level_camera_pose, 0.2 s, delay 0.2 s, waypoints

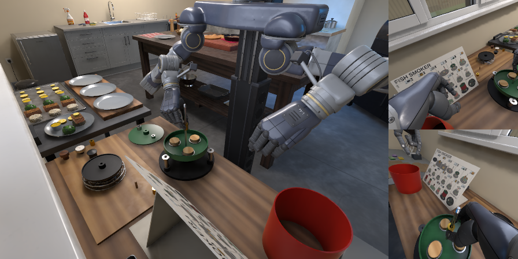R -37 404 632, 39 91 -12, -30 0 -95, 5, tips 17 33 125, 17 61 126, 7 45 62, -10 43 56, -22 42 51. L 155 302 380, -19 93 33, 86 0 50, 9, tips 15 -30 124, 15 -64 126, 6 -44 74, -10 -40 66, -21 -39 60. Base. Camera 582, 0 56 83, 100 0 0
R491601408539591488470500405005t500500500i500500500m500500500r500500500l500500500 L539575345481593533586500550009t500500500i500500500m500500500r500500500l500500500 B500500500

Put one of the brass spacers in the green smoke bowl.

R491618408538592488469500405000t502518494i502483494m500500501l501499500 Lm500501500r500499499l500500499 B499499500
